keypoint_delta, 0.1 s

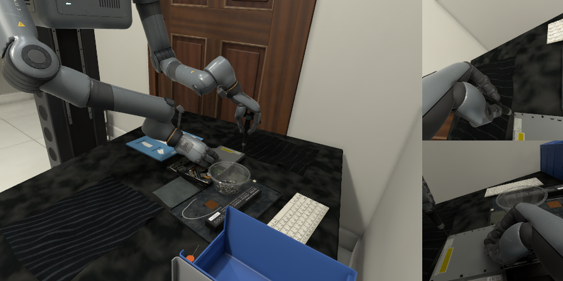R 40 427 750, 64 63 45, 58 -1 -81, 0, tips 17 38 122, 24 49 125, 6 44 71, -13 40 63. L 147 341 808, 3 100 6, -100 3 -3, 8, tips 16 -34 123, 24 -57 124, 6 -59 124, -14 -43 56. Base. Camera 960, 3 44 90, 100 -7 0

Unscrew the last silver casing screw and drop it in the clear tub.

R500502500500501499500501499t499502500i500502500m500500501r500500500 L505501497502500495482500513t505465483i499519492m500518491r500500500 B500500500
